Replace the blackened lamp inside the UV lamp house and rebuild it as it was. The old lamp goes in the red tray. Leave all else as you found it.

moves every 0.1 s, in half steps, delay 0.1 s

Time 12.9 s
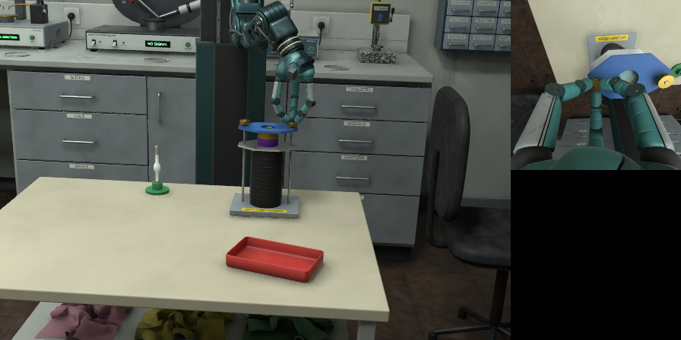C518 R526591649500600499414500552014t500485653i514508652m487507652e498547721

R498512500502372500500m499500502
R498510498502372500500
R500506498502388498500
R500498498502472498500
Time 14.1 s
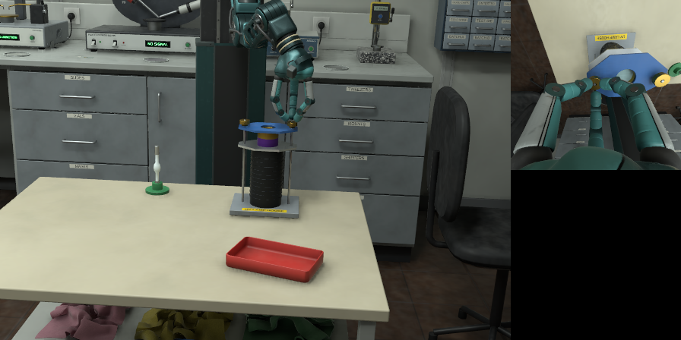C518 R525590648500600501428499569014t500485653i513508652m486508652e499549722

R500512502500434500500
R498512500502386502500m500500501
R498512498502376500500
R498512498502374500500
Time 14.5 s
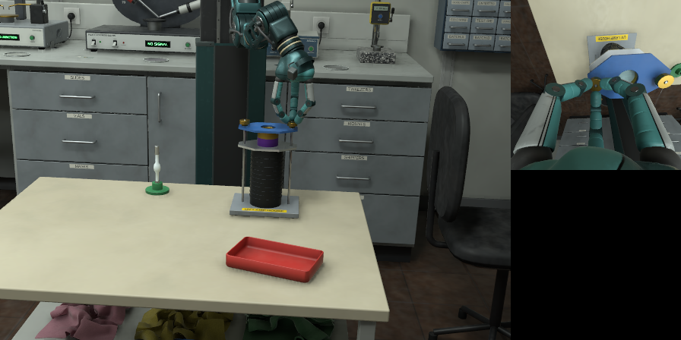C518 R526591649499600500414500552014t500485653i514508652m487507651e498547721

R498512498502372498500m499500502
R500510498502372498500
R500506498502390498500
R500498498502472498500
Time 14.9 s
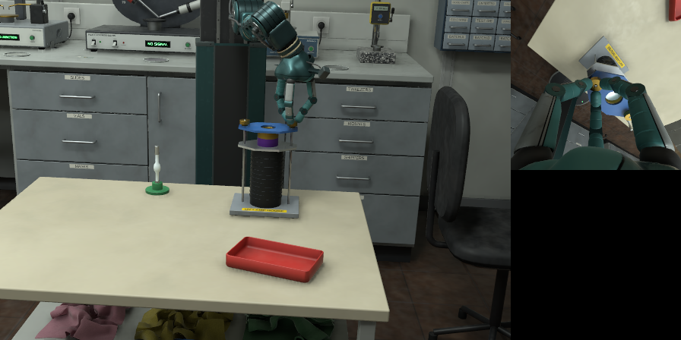C518 R526591649499600499406499466014t500485653i514508652m488507652e499536707

R500492498502562498500m498501502
R500492502500610498500
R500494506500622498500
R502498506500624498500m500500499
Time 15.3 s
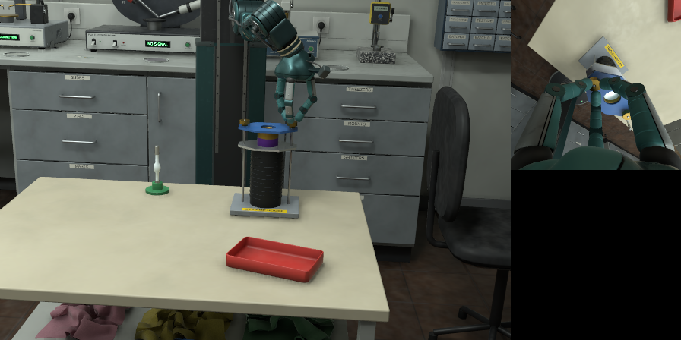C518 R526590648499600500401499487014t500485653i513508652m486508654e498540711

R502500502500624498500m501500499
R502510500500624500500
R502516498500606500500
R504516500498524500500
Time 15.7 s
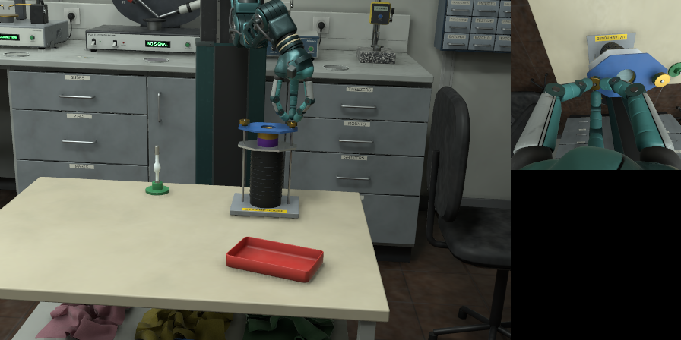C518 R525590648500600501428499569014t500485653i513508652m487508653e499549723

R502512502500434500500
R500512500502386500500
R500512498502374500500
R500512498502372500500
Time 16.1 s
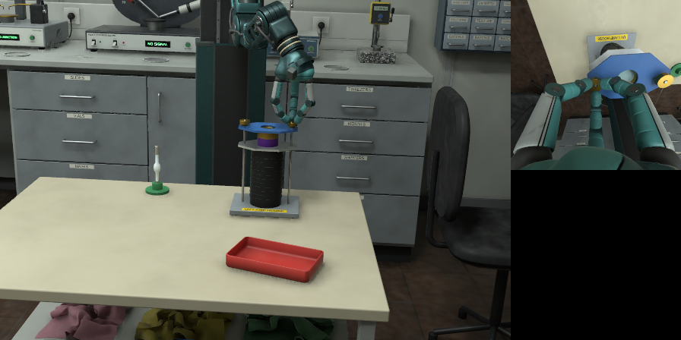C518 R526591649499600500415500552014t500485653i514508652m487507652e498547721

R500512500502372500500
R500510500502372498500
R500506500504382498500
R500506500504424498500
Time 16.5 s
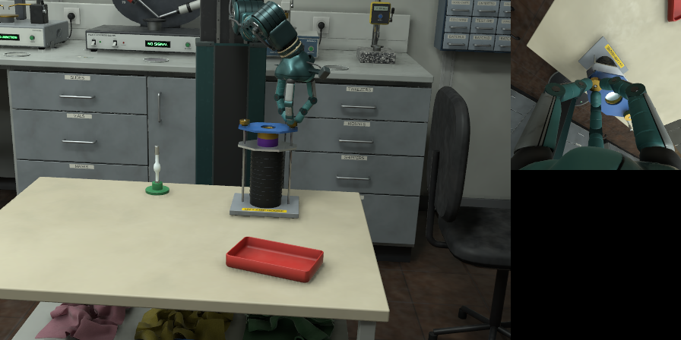C518 R526591648499600498406498466014t500485653i513508652m487508652e499536708

R500506502502468498500m500500501
hold
R500506502
R500506502502506500500
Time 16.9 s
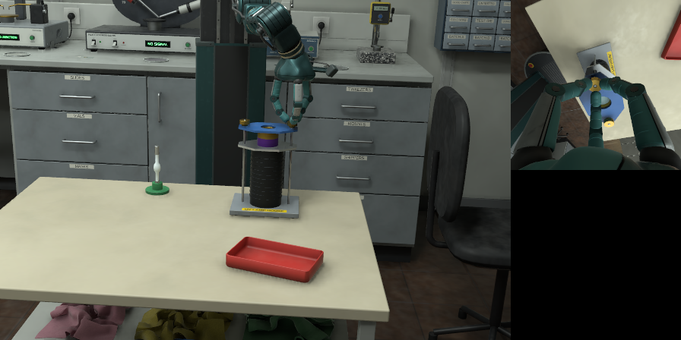C518 R526591648500600499423499437014t500484653i513508652m487508653e500530702

R500498500502548500500
R500492500502592498500i499500501
R500492502500618498500
R500494504500622498500i499500500
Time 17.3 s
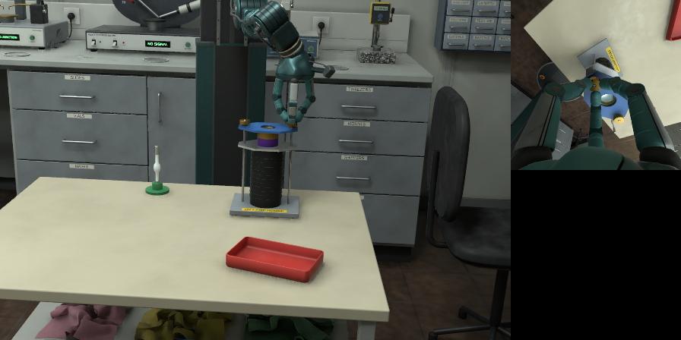C518 R526590648499600499406499466014t500485653i513508653m487508653e498536707

R502498504500622498500
R502500502500622498500i500500499m500500499
R504510502500624500500
R504516500498608500500
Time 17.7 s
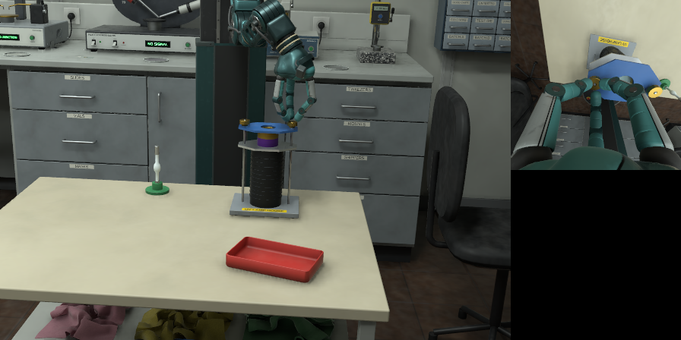C518 R525590648500600501414499551013t500485653i513507653m487508653e498547720

R502514500498524500500
R500512502500434500500
R500512500502386500500m500500501
R500512498502374500500i501500501
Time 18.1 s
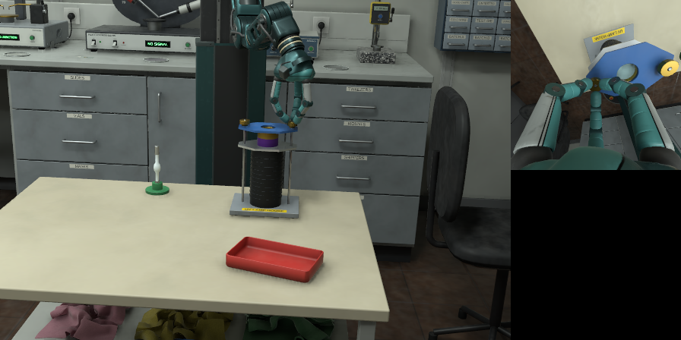C518 R526591649500600499428500569013t500485653i513507652m487508652e499549723

R500512500502372500500
R500512500502372500500
R500510500504372500500
R500506500504390498500i501501501m500500501
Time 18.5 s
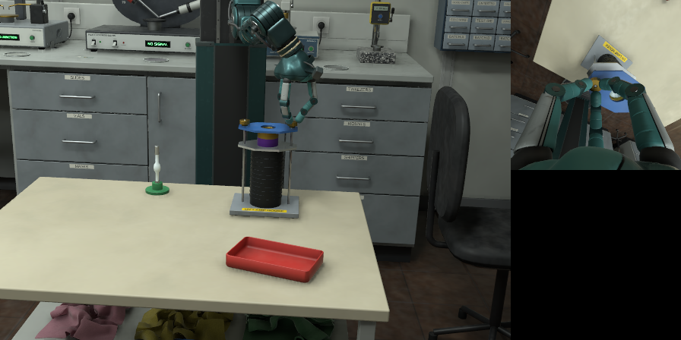C518 R526591648499600498401499487013t500485653i513507652m487508652e498540711

R500498500504472498500
R500492500502562498500
R500492502500610498500
R500494506500622498500
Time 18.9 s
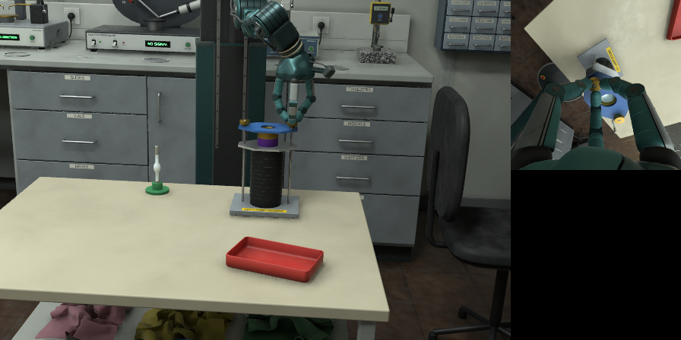C518 R526591648499600499406499466014t500485653i514508653m486508653e499536707

R500496504500624498500
R502500502500624498500
R504510500500624500500
R504516500498606500500
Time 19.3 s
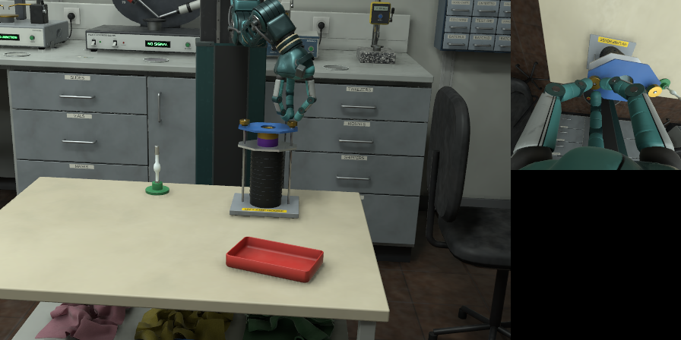C518 R525590648500600500414499552014t500485653i514508653m487508653e498547720

R502514500498522500500
R500514502500434500500
R498514498502386500500i499500499m499500500
R498512498502374500500
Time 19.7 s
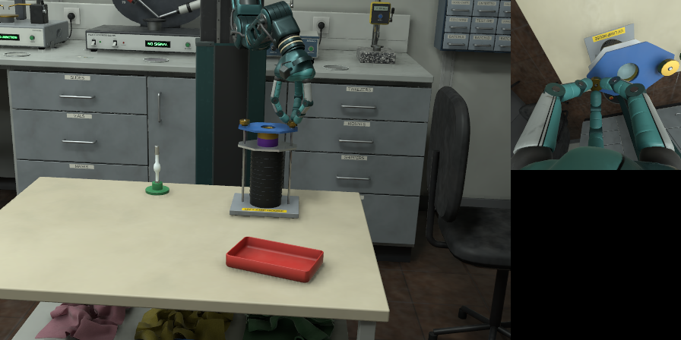C518 R526591649500600499428500569014t500485653i514508653m488507652e499549723

R498512498502374500500
R498512498502374500500i499499500m499501501
R498510498502372500500
R500506498502388498500m499501502
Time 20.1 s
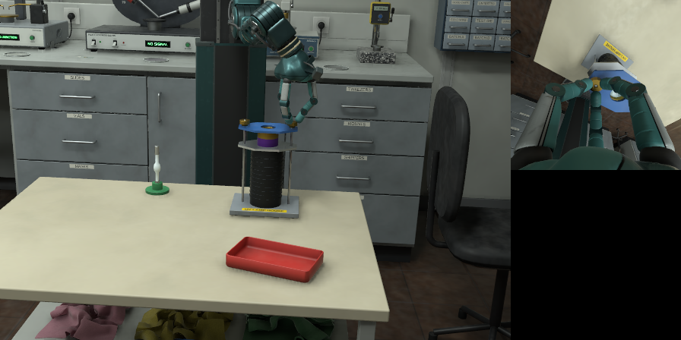C518 R526591649499600499401499488014t500485652i514508652m487507651e498540711

R500498498502472498500
R500492498502562498500
R498492502502612498500
R500494504500622498500
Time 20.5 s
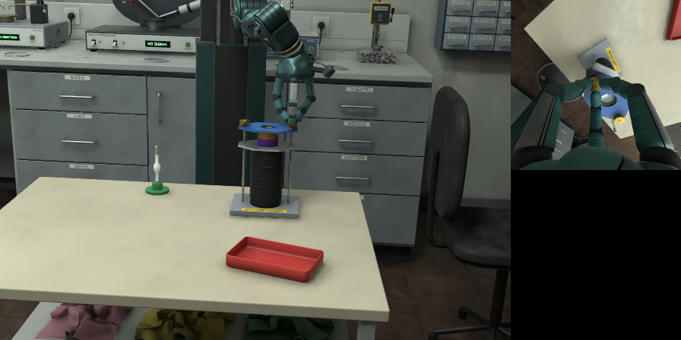C518 R526590648499600499406499466014t500485653i513508652m486508653e498536707

R502496504500624498500m501500499
R504500504500624498500
R502510502500622500500
R502516500498606500500
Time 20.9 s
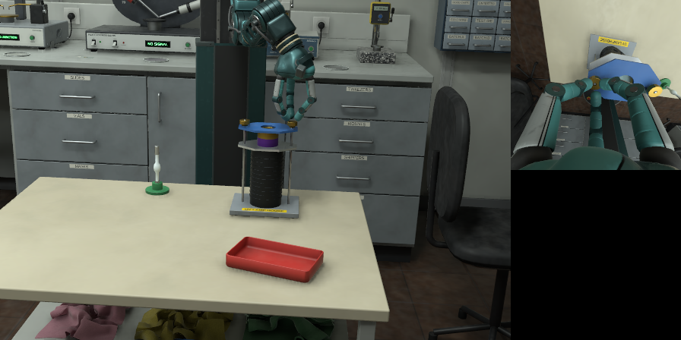C518 R525590649500600500414499552014t500485653i513507652m487508652e498547720

R502514498498524500500
R500512500500434500500
R500512500502386500500
R500512498502374500500m499500501
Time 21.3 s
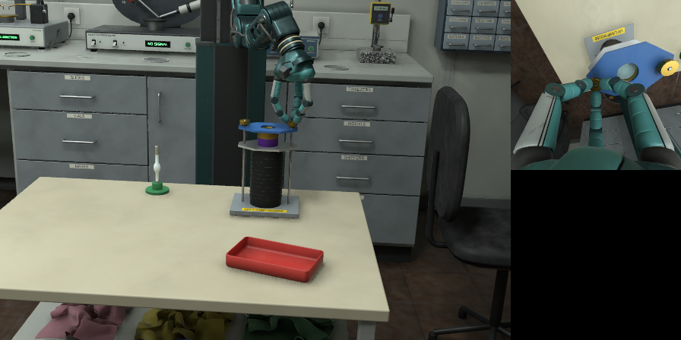C518 R526591649500600499428500569013t500485653i513508652m487507652e499549723

R500512498502372500500
R500512498502372500500m499500502
R500510498502374500500
R500508500502382498500
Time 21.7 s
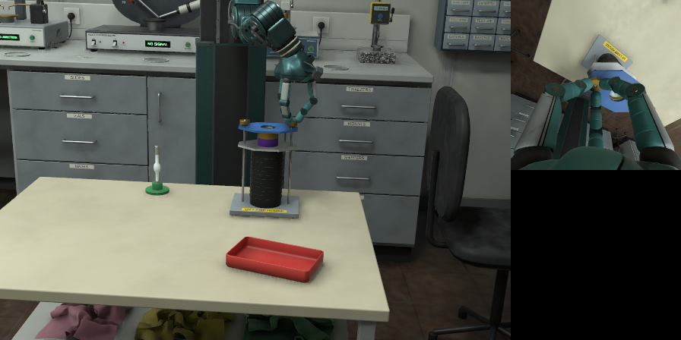C518 R526591648499600499401499487013t500485653i513508652m487507652e498540711

R500508500504422496500
hold
R502508500502492498500m498501502
hold
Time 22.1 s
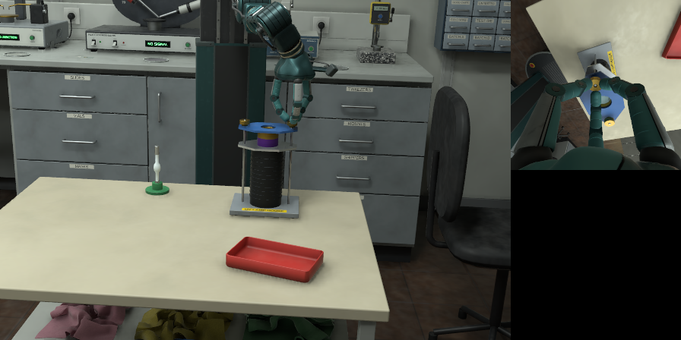C518 R526591648500600500422500437013t500485653i513508652m488507652e500530702

R502506500500506500500
R500500500500548500500
R500492500500592498500
R500492502500618496500m498501501
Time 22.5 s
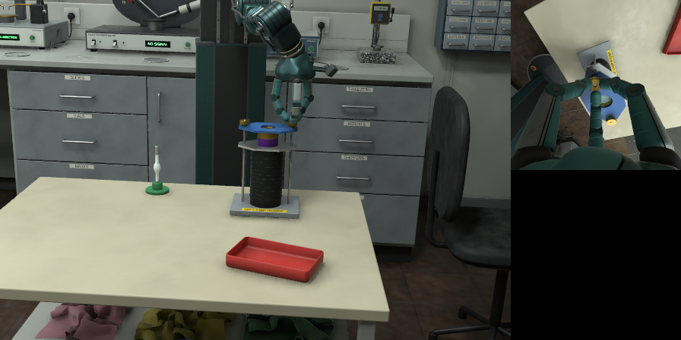C518 R526591648499600499415498448013t500485653i513508652m487507653e500533704

R500494504500622498500
R500498504500624498500m501500499
R504500502500624498500
R504510502500622498500
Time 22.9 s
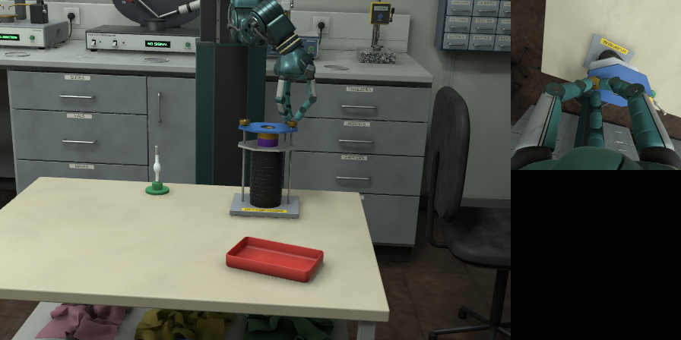C518 R525589648499600500405499532014t500485653i513507652m486508654e497545717

R502516500498606500500
R502514500498524500500
R500512500500434500500
R500512498502386500500
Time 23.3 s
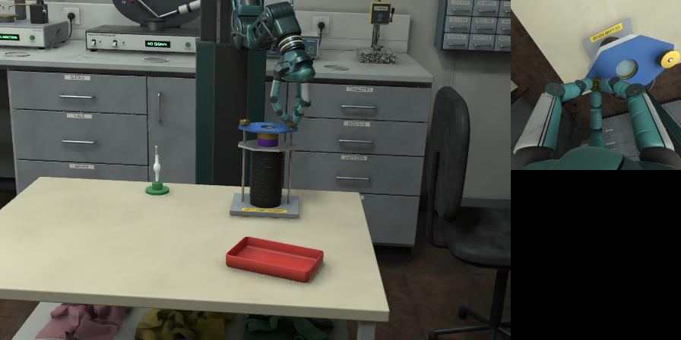C518 R526591649500600499441501581014t500485653i513508652m487508652e499550725

R500512498502374500500
R500510498502372500500
R500510498502372500500i501500501
R500508500502374500500
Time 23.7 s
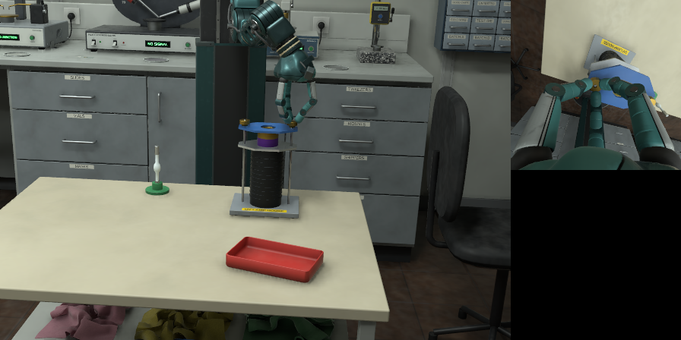C518 R526591648499600499400499510014t500485653i513507652m487508652e497543715

R502504500504390498500
R502498500504472498500
R500490500502562498500
R500490504500610498500
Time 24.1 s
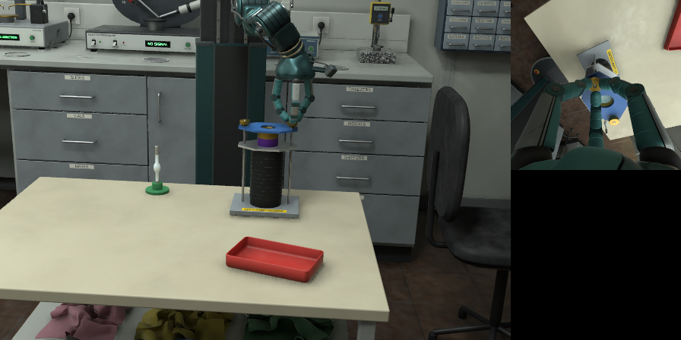C518 R526591648499600499413499450014t500485653i513508653m486508653e499533705

R500494506500622498500
R502498504500624498500
R502500502500622498500
R502510500500622500500
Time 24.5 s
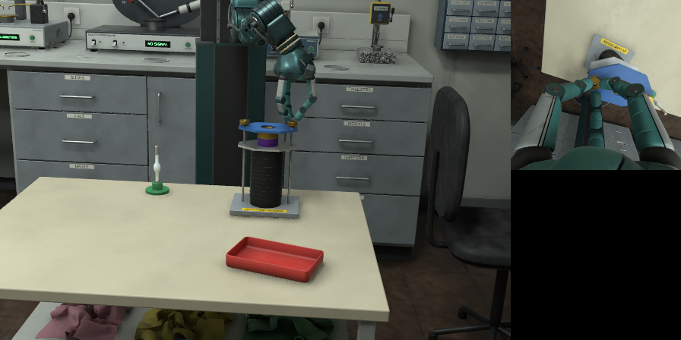C518 R525589648499600500405499531014t500485653i513508653m486508653e497545717

R502516500500608500500
R502514500498524500500
R502512502500434500500
R500512500502386500500i499500499
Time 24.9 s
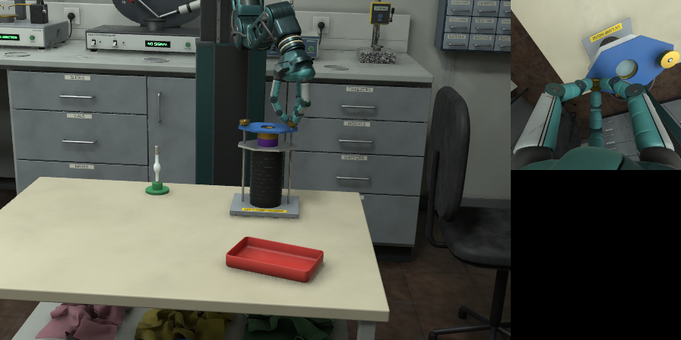C518 R526591648500600500440500580014t500485653i514508653m487507652e499550724

R498512498502376500500
R498512498502374500500
R500510500502372500500
R500508500502372498500
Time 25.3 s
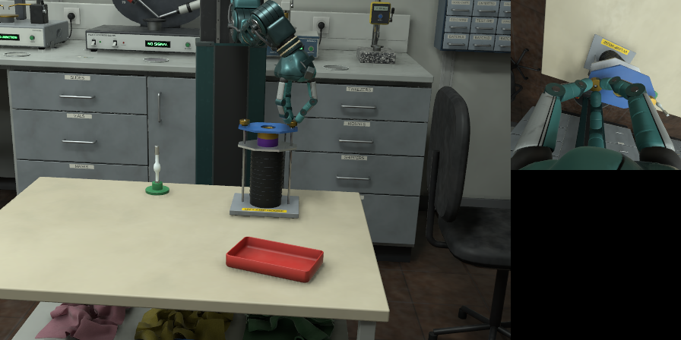C518 R526591648499600499401499510014t500485652i514508652m487508652e498543715

R500504500502390498500
R500498500502472498500
R500490500502562498500i499499500
R498490502502610498500m500500501
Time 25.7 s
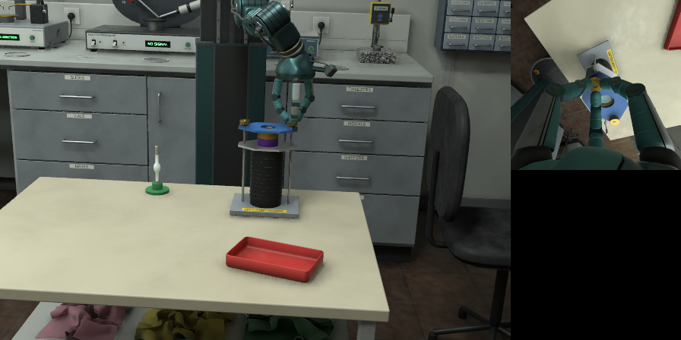C518 R526591648499600499413499450014t500485653i513508652m487508652e499534705

R500494504500620498500
R500498504500624498500m500500499
R502502502500624498500m500500499
R504510500500622500500i501500500
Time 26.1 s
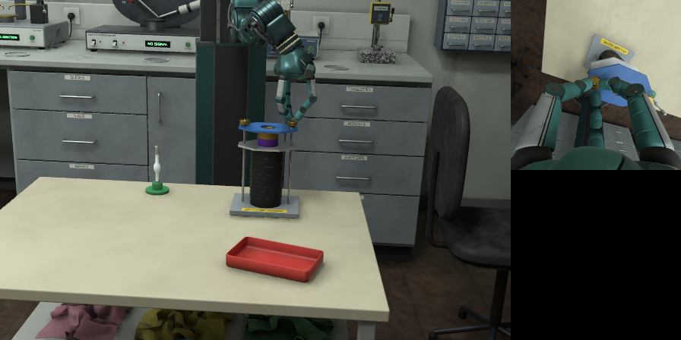C518 R525589648499600500405499531014t500485653i513507652m487508653e497545717

R504516500500606500500
R502514500498524500500
R500512502500434500500
R498512500502386502500m500500501
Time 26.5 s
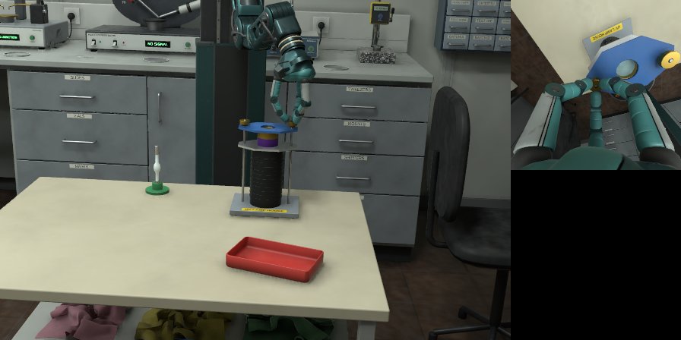C518 R526591648500600500440500580014t500485653i513508652m487508652e499550724

R498510500502374500500
R498510500502372500500
R498510498502374500500
R498508498502374500500m499500502
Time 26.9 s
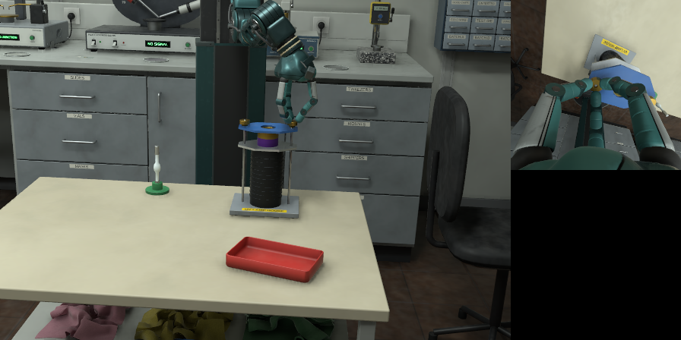C518 R526591649499600499400499509014t500485653i514508652m487507652e498543715

R498506498502382498500i499500500
R500506498504422496500
hold
R502506500502492498500
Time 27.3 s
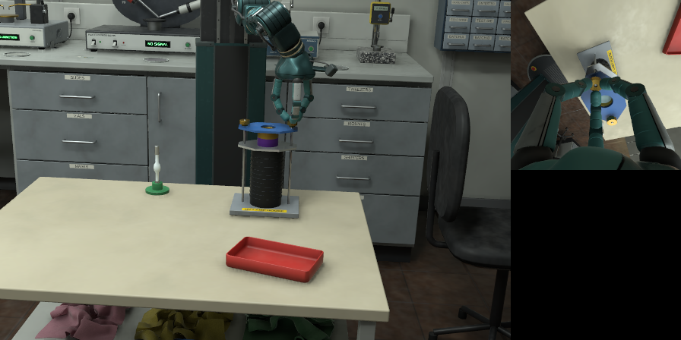C518 R526591648499600499421499439013t500484653i513508652m488507652e500531703

Rm498501502
hold
R500506500500506500500
R500500498500548500500m497502501
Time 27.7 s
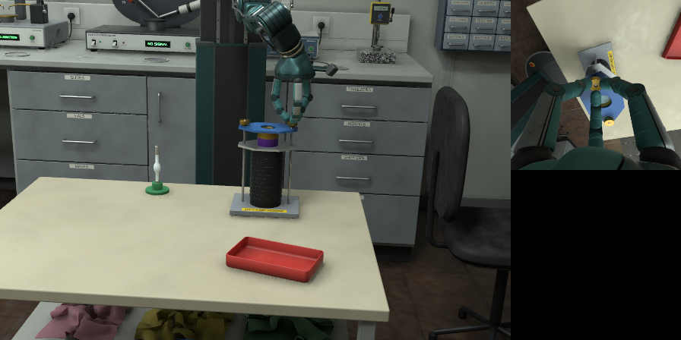C518 R526591648500600500423500437013t500484653i514508652m488507652e500530702

R500492498500594498500t500500499
R500492502500616498500
R500494504500622498500m500500499
R502498504500624498500m501499499
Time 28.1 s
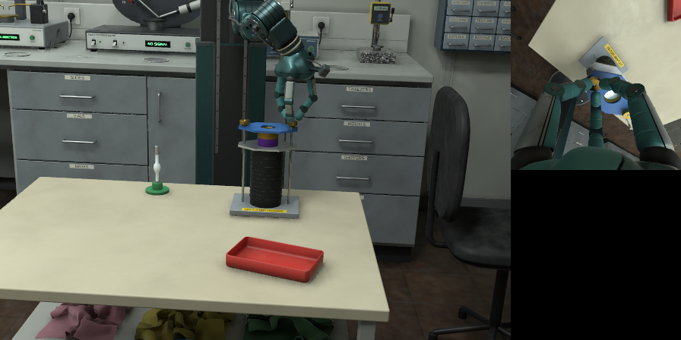C518 R525590648499600500401499487015t500485652i513508652m485509653e498540711

R502500502500624498500
R502508502500622500500t500500501
R502516500498606500500
R504516500498524500500
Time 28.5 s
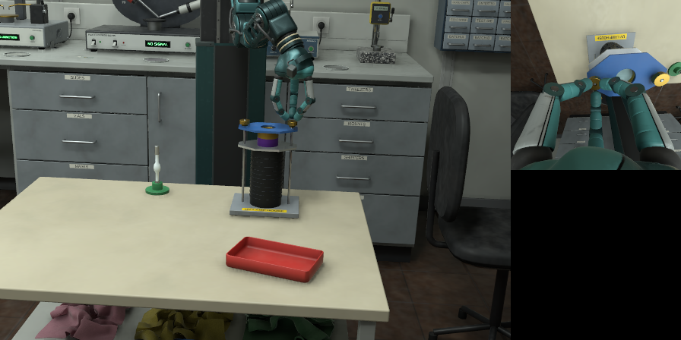C518 R525590648500600501428499569015t500484652i513508652m486508653e499549722

R502510500500434500500
R500510500502386500500m501500500
R498510500502374500500
R500510500502372500500
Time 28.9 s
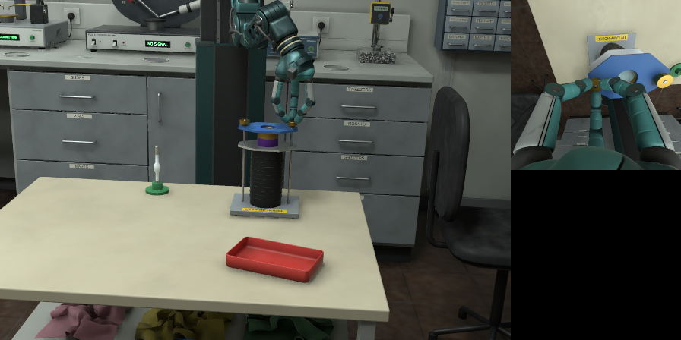C518 R526591648499600500415500552014t500485652i513508652m486508652e498547721

R500510500502372500500
R498508500502374498500
R500504500504390498500m501499501
R500496500504472498500
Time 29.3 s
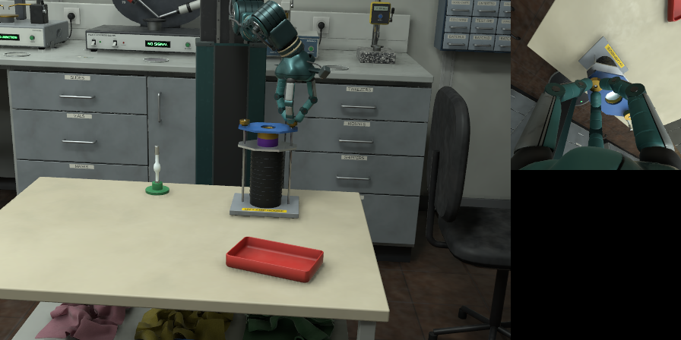C518 R526591648499600499406499466014t500485652i513508652m486508652e499537708

R500490500502562498500
R498490502500610498500
R500494504500622498500
R502498504500624500500m500500499
